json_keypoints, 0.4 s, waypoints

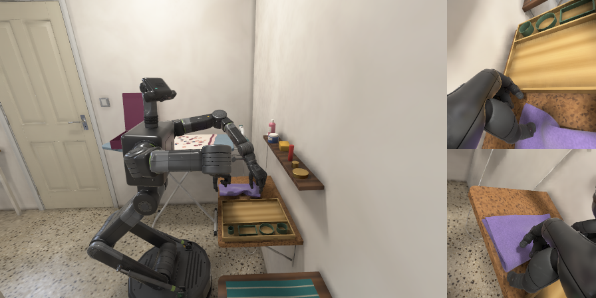R 347 1 54, 1 3 -100, 76 65 2, 29, tips 15 16 124, 15 78 126, 6 44 74, -10 40 66, -22 39 59. L 532 -27 52, 0 0 -100, -56 83 0, 29, tips 15 -16 125, 15 -77 126, 7 -44 75, -10 -40 66, -21 -39 59. Base. Camera 343 -934 643, 2 93 -36, 100 -3 -2
{"right": {"points": [345.7, -2.6, 173.9, 327.9, -15.2, 53.3, 365.5, 16.8, 54.5], "thumb": [15.1, 16.2, 124.4], "index": [15.2, 77.7, 125.5], "middle": [6.3, 43.5, 74.1], "ring": [-10.2, 39.9, 65.6], "little": [-21.6, 39.4, 59.3]}, "left": {"points": [531.1, -26.2, 172.4, 517.9, -6.1, 52.3, 545.2, -47.0, 52.5], "thumb": [15.0, -16.3, 124.6], "index": [15.1, -77.4, 125.7], "middle": [6.5, -43.6, 74.6], "ring": [-9.6, -40.2, 65.6], "little": [-21.3, -38.9, 59.4]}, "base": [0.0, 0.0, 0.000]}

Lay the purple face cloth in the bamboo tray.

{"right": {"points": [360.6, -1.8, 148.1, 343.5, -17.9, 27.8, 379.9, 15.5, 28.4], "thumb": [15.3, 15.6, 123.9], "index": [15.0, 78.1, 125.3], "middle": [6.3, 43.7, 73.5], "ring": [-10.3, 39.9, 65.6], "little": [-21.3, 39.4, 59.4]}, "left": {"points": [528.7, -23.6, 143.9, 515.8, -3.8, 23.7, 542.2, -45.7, 24.1], "thumb": [15.1, -16.4, 124.6], "index": [15.3, -78.0, 125.7], "middle": [6.5, -43.6, 74.7], "ring": [-9.7, -40.2, 65.6], "little": [-20.5, -39.0, 59.5]}, "base": [0.2, 0.0, 0.000]}
